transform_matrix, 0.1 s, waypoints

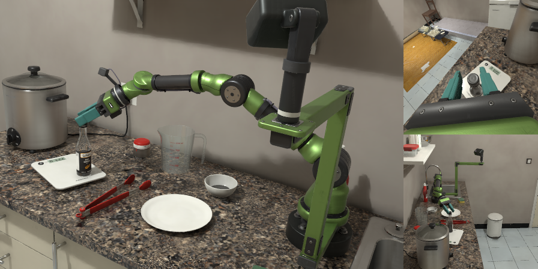R 725 150 210, 66 51 -55, 62 -79 0, 42. Camera -173 999 625, 46 -82 -35, -86 -51 8
matrix: 0.429 0.615 0.661 0.725 0.338 -0.788 0.514 0.150 0.837 0.003 -0.547 0.210; gripper: 0.042

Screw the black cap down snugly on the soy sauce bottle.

matrix: 0.403 0.675 0.618 0.725 0.365 -0.738 0.568 0.149 0.839 -0.004 -0.544 0.209; gripper: 0.035
